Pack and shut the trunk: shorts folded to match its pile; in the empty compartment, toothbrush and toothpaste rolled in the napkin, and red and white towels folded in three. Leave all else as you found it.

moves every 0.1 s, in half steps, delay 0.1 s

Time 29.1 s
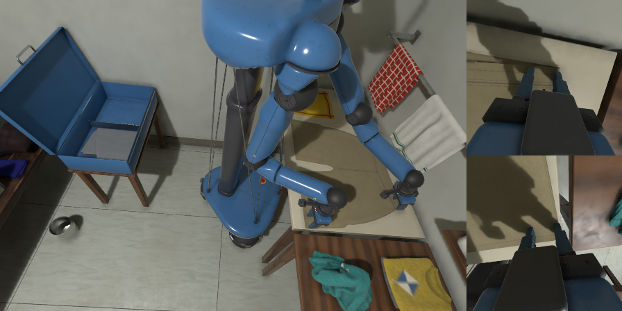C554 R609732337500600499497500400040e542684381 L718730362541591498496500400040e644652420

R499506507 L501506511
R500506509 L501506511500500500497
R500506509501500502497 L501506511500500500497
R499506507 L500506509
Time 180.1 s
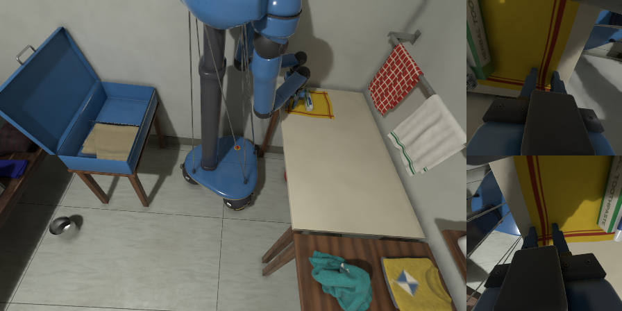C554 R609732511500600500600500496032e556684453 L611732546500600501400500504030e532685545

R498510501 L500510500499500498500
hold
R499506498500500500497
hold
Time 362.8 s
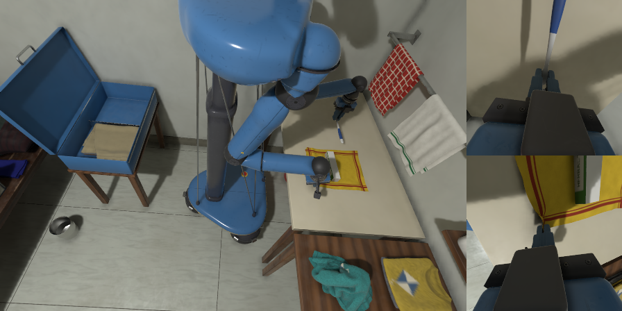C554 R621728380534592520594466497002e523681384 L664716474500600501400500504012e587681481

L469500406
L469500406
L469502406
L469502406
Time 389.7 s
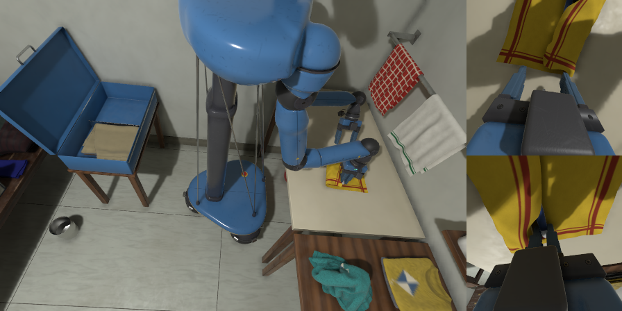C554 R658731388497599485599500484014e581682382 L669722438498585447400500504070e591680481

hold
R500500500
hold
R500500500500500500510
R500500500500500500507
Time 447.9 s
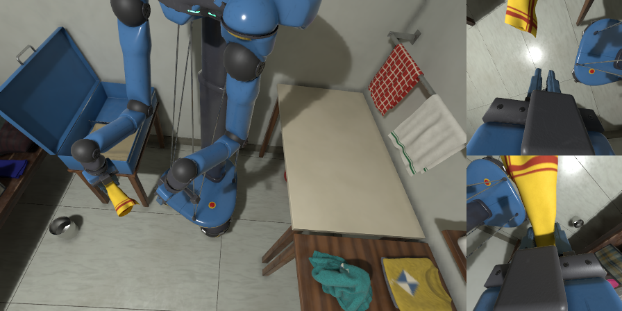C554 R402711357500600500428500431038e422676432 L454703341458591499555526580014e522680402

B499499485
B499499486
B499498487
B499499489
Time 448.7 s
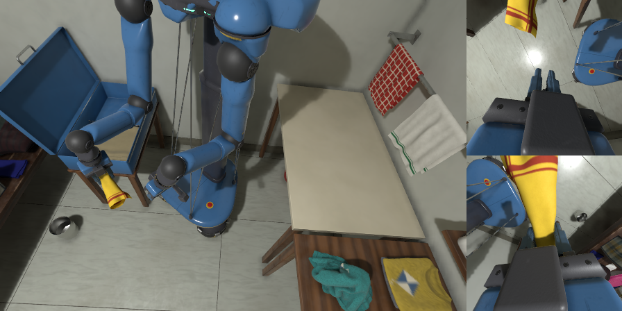C554 R396711365500600500423500436038e420676437 L446703345458591502560526575014e518680401

hold
B500500499
B500500499
B500500497
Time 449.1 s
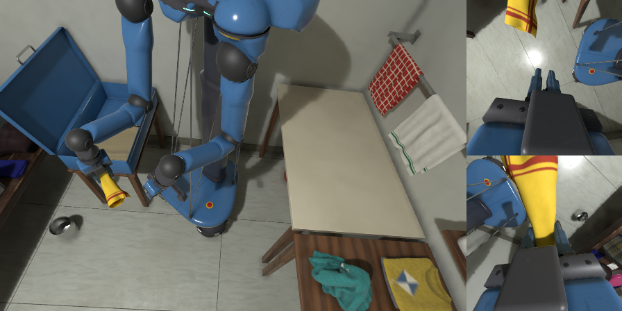C554 R395711366500600500423500437038e421676438 L446703346458591502561526575014e518680401

B500499496
B500499495
B500499493
B499499491
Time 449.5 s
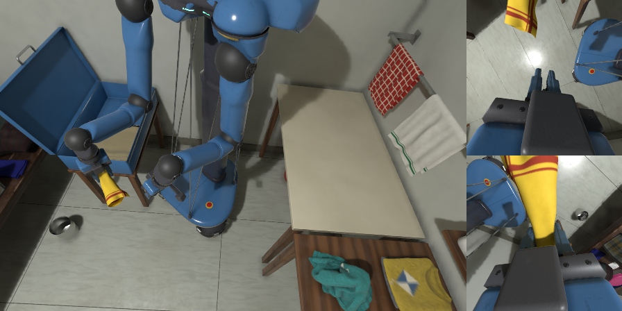C554 R394711367500600500422500438038e420676439 L444703346458591503562526574014e517680400

B499499489
B499499488
B499499487
B499498486
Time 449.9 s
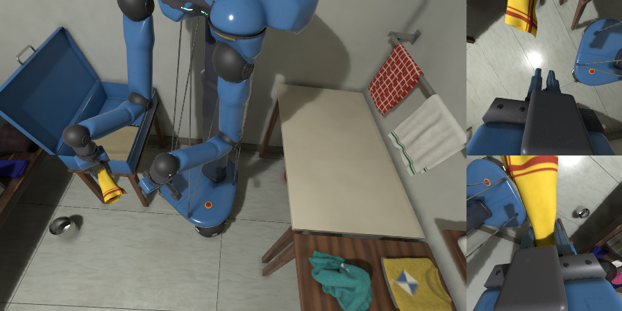C554 R391711371500600500420500441038e420676442 L441703348458591505565526572014e516680400

B500498484
B499498484
B499499484
B499499483
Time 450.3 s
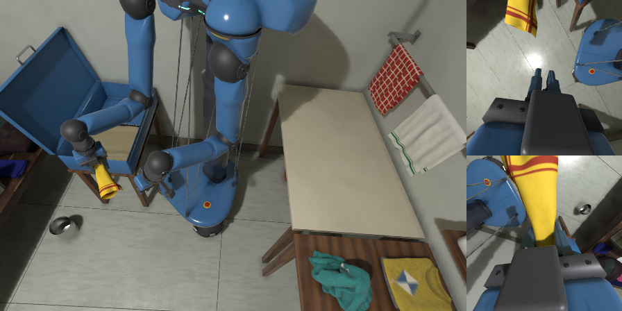C554 R387711376500600500417500444038e420676446 L436703351459591507568526569014e513680399

B499498483
B499498483
B499498483
B499499484
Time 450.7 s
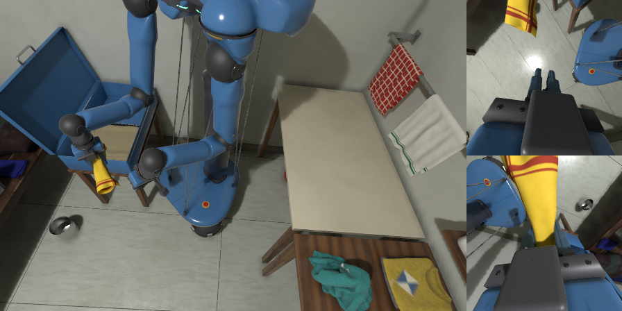C554 R384711381500600500414500448038e419676449 L431703354459591508571526565014e511680398

B499499485
B499498485
B499498486
B499499488
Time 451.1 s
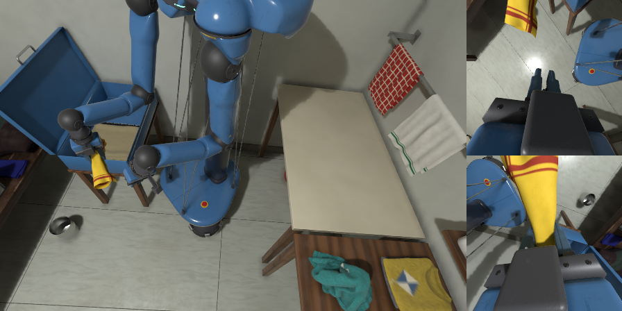C554 R381711387500600500412500453038e420676453 L427703358459591510574526562014e508680398

B500499489
B500499490
B499499492
B499499493
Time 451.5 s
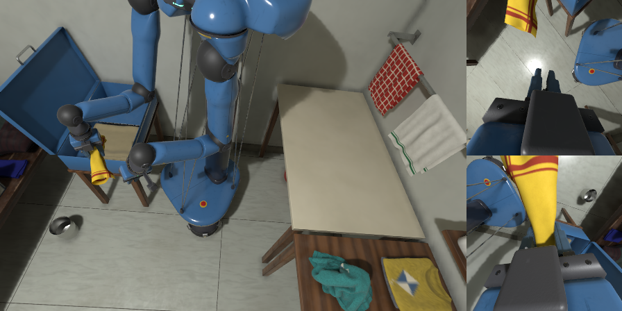C554 R379711391500600500410500456038e420676456 L423703360460591512576526559014e506680397

B500500495
B500500497
hold
hold
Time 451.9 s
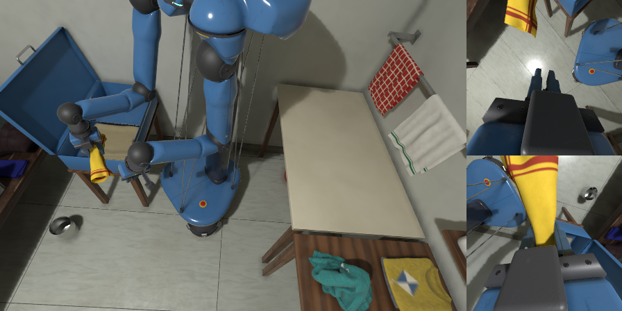C554 R378711393500600500410500457038e420676457 L422703362460591512577526558014e506680397

B500500499
hold
B500499498
B500499497
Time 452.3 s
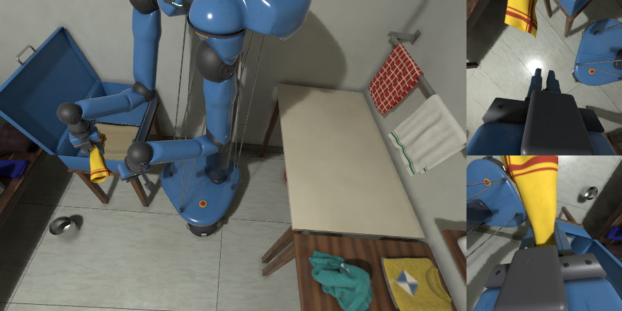C554 R378711394500600500409500458038e420676458 L422703362460591513577526558014e505680397

B500498495
B501497493
B501495490
B501495488
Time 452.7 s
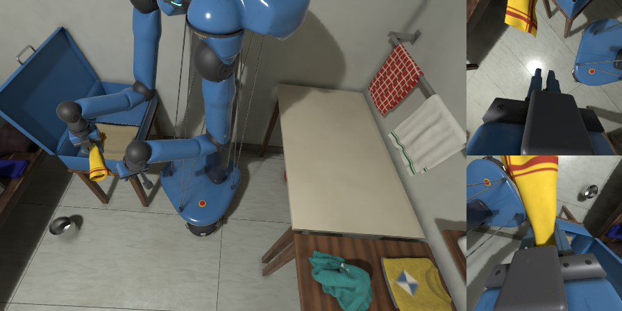C554 R376711396500600500409500459038e419676460 L419703364460591513578526556014e503680398

B501494487
B501493486
B501493485
B501493484
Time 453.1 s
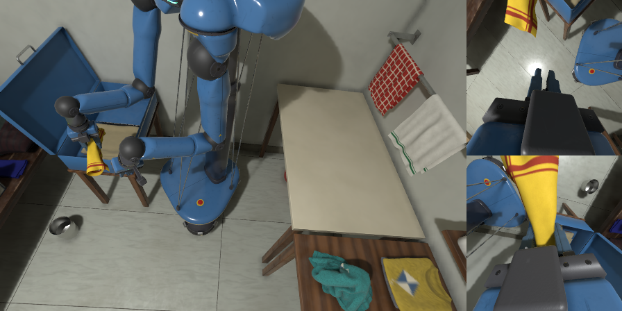C554 R372711403500600500407500463038e417676465 L414703369461591515581526553014e499680399

B501493483
B501493483
B501493484
B501493485
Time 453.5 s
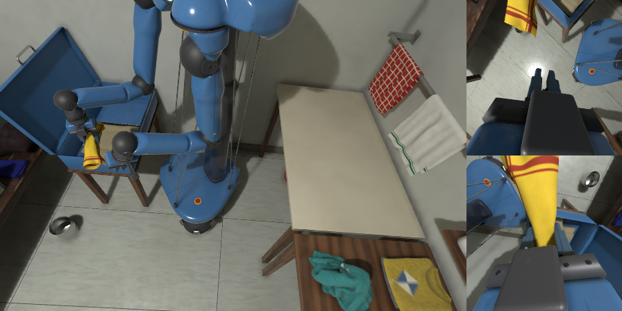C554 R367711411500600500405500468038e416676470 L407703374462591517583526549014e494680401

B501494486
B501494487
B501495489
B501496491
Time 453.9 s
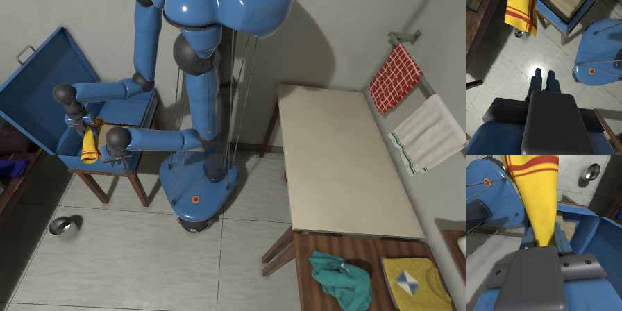C554 R364711418500600500404500472038e415676475 L402703380463591519585526545014e490680402

B500497493
B500498495
hold
hold
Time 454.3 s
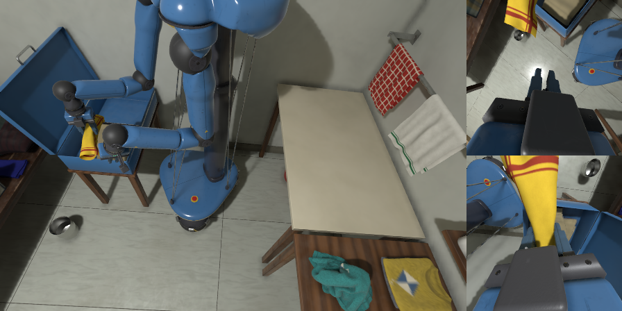C554 R362711421500600500403500474038e415676476 L400703382463591519586526543014e489680403

B500499498
B501497495
B501496492
B501496490
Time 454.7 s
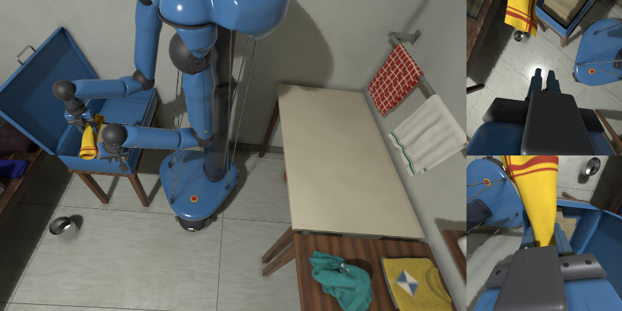C554 R362711423500600500403500475038e415676478 L399703383463591520587526542014e487680403

B500495489
B501494487
B501494486
B501493485
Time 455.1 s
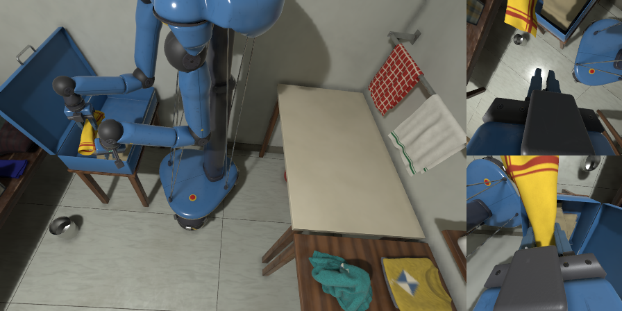C554 R359711429500600500402500479038e414676482 L395703388464591521588526539014e484680405

B501493484
B501493483
B501493483
B501493484
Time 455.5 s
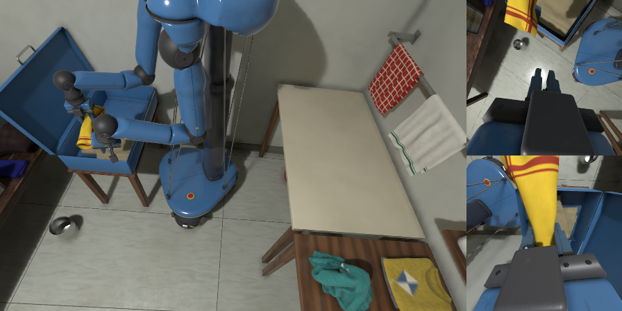C554 R356711438500600500401500484038e414676488 L390703395465591523590526535014e479680407

B501493485
B501493486
B501494488
B501496489
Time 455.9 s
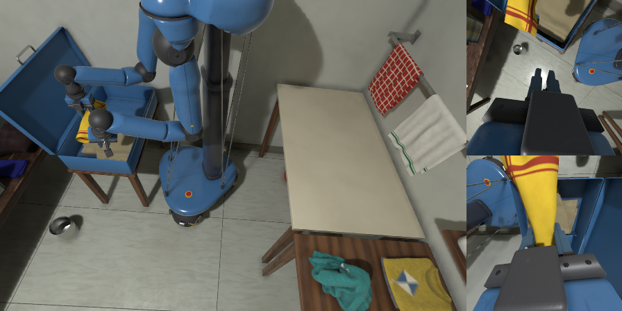C554 R354711445500600500401500488038e413676492 L386703401466591524591526531014e476680409

B501496491
B501497493
B500498496
hold
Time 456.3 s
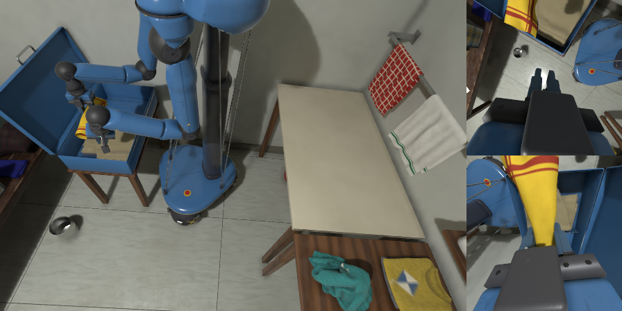C554 R352711450500600500400500491038e413676496 L383703405467591525592526528014e474680410

B500499499
B500499497
B500498494
B501497492
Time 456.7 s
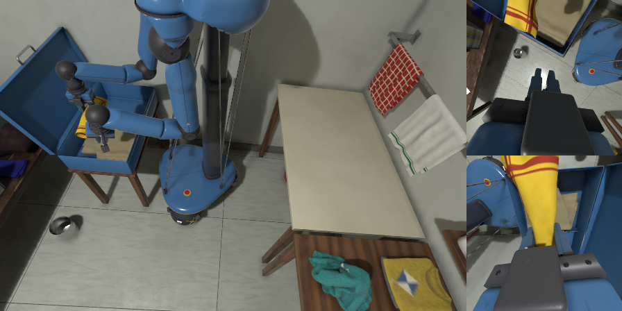C554 R352711451500600500400500491038e414676497 L382703406467591526593526527014e473680411

B501495491
B501495489
B501494487
B501494485
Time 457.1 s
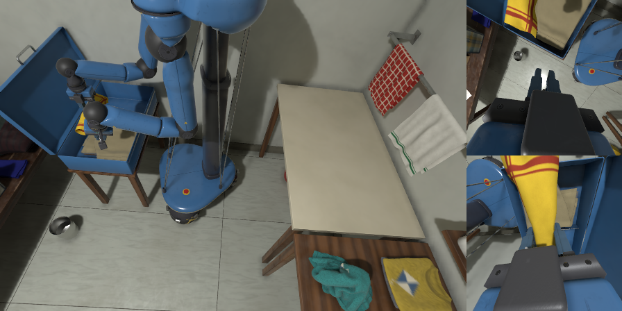C554 R351711457500600500400500495038e414676501 L379703411468591527593526524014e470680413

B501493484
B501493484
B501492484
B501493484
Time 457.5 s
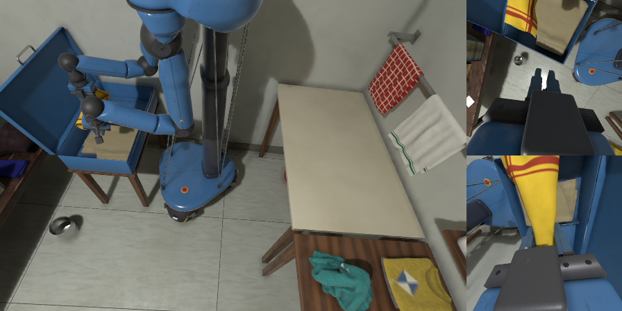C554 R349711465500600500400500499038e414676506 L376703418469591528594526520014e466680416

B501493484
B501493484
B501494486
B501495488
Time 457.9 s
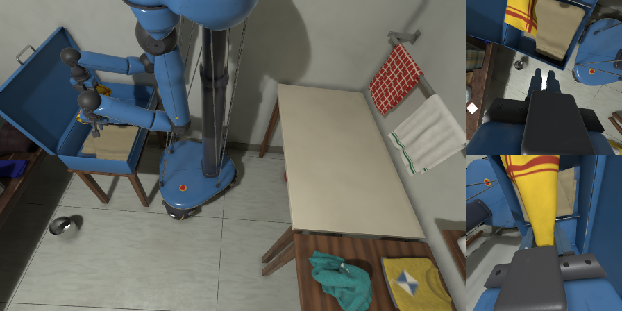C554 R348711474500600500400500504038e415676512 L372703426471591530595526515014e462680419

B501495489
B501496491
B500497493
B500498496
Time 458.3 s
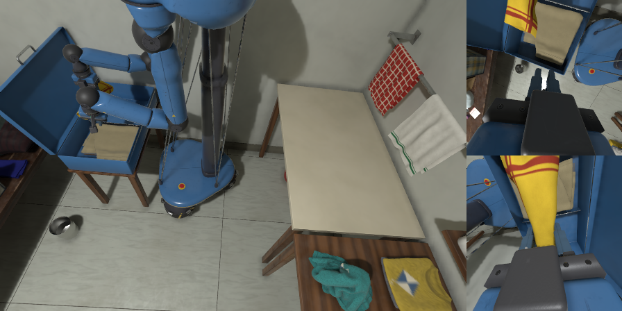C554 R347711480500600500400500508038e415676515 L370703431471591530596526512014e460680421

B500499498
B500499498
B500499497
B501498495
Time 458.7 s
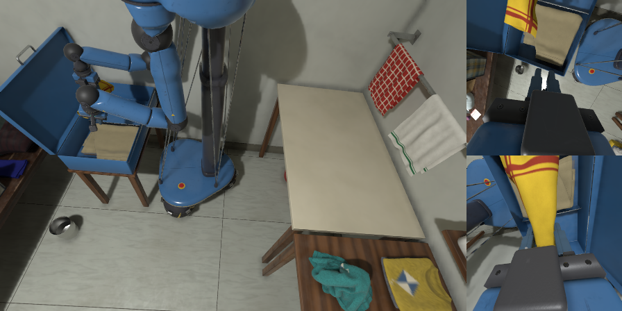C554 R347711481500600500400500508038e415676516 L370703432472591531596526511014e460680421

B501496492
B501495490
B501495488
B501494486
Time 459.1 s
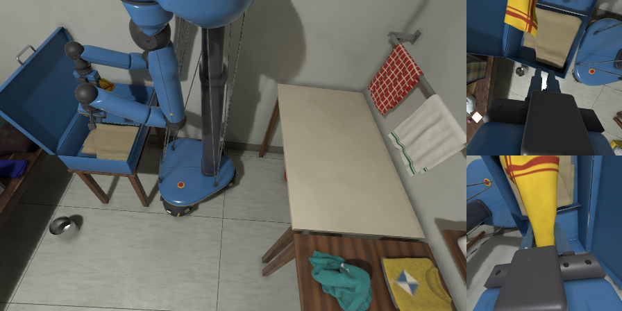C554 R347711486500600500401500511038e416676519 L368703436473591532596526509014e457680423

B501493485
B501493484
B501493484
B501493484
